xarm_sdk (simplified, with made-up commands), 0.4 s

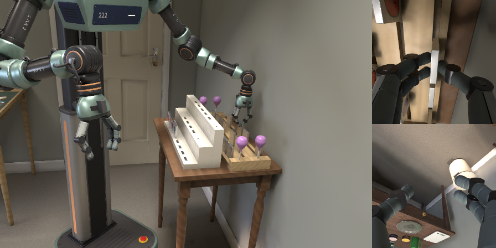R 412 -337 265, 21 0 -98, 0 100 0, 56, tips 0 -37 145, 12 36 146, -12 36 146. L 431 529 96, -2 -3 -100, 65 76 -4, 5, tips 0 12 145, 12 -10 147, -12 -10 147. Base. Camera 988 -797 630, -52 77 -37, 82 58 6
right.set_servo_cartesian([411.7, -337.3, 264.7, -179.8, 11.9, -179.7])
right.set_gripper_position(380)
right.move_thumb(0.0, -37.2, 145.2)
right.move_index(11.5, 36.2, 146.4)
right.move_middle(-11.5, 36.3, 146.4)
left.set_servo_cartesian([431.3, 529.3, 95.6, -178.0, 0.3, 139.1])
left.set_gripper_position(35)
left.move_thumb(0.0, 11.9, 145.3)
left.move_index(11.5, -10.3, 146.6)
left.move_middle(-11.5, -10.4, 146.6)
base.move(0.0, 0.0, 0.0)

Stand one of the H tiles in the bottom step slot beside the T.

right.set_servo_cartesian([411.1, -337.2, 265.0, -179.8, 11.9, -179.7])
right.set_gripper_position(381)
right.move_thumb(0.0, -37.5, 144.7)
right.move_index(11.5, 36.5, 146.2)
right.move_middle(-11.5, 36.5, 146.2)
left.set_servo_cartesian([424.1, 521.7, 177.4, -177.8, 0.3, 165.1])
left.set_gripper_position(0)
left.move_thumb(0.0, 0.9, 140.4)
left.move_index(11.5, -1.9, 143.1)
left.move_middle(-11.5, -2.0, 143.2)
base.move(0.1, -0.1, 0.0)
